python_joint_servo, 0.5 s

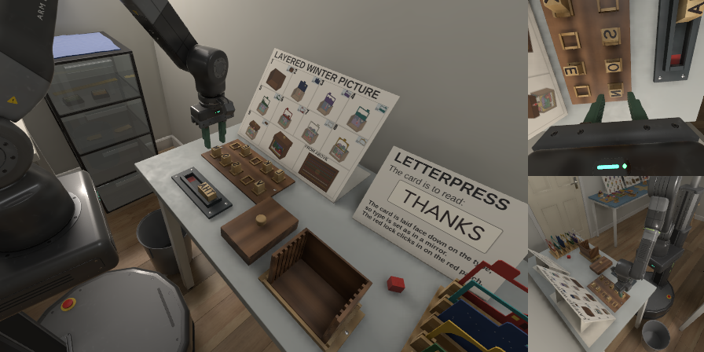R joints -21 45 98 0 37 104, 501 99 838, 0 0 -100, -99 -13 0, 41. Torso joints 459. Base. Camera 225 -503 1286, 46 59 -66, 82 -57 6
arm.servo_j([-0.366, 0.785, 1.712, -0.006, 0.643, 1.815])
arm.gripper.move(0.041)
torso.move(0.459)
base.move(0.000, 0.000, 0.000)

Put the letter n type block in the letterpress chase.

arm.servo_j([-0.365, 0.837, 1.713, -0.006, 0.589, 1.814])
